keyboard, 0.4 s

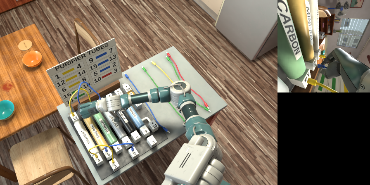R -306 1207 603, -57 59 57, -73 -5 -68, 1, tips 15 35 124, 16 56 125, 7 45 62, -10 43 56, -22 41 51. Base. Camera 2092, 0 87 50, 100 1 0

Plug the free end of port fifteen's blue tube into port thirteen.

> f2 x1
